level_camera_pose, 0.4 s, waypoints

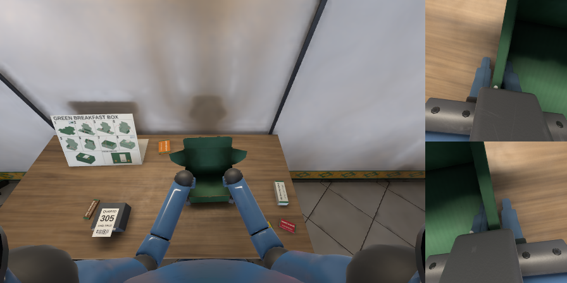R 106 857 388, 10 95 30, 99 -11 3, 19. L -140 853 376, -12 95 30, 99 11 4, 19. Base. Camera 880, 0 79 62, 100 0 0
R527714347510595530599489503019 L465713344488595530599511504019 B500500500

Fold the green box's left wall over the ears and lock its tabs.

R527715347510595531599488503018 L465713344487594530599512504000
